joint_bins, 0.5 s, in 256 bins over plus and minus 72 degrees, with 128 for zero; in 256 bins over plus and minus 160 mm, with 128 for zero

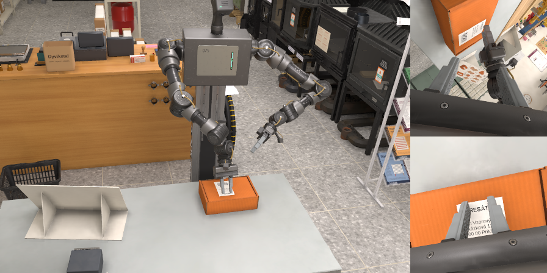R joints 68 -4 -101 50 -48 -28 -51, 652 7 923, 43 7 -90, 14 -99 -1, 28. L joints 32 58 -77 123 3 -22 -7, 463 171 1036, 61 -65 -46, 65 8 76, 60. Torso joints 928. Base. Camera 2169 -294 2162, -85 10 -52, 10 99 4

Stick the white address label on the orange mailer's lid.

126 126 127 122 131 130 126 64 128 128 128 128 128 128 128 138 128 128 128 128
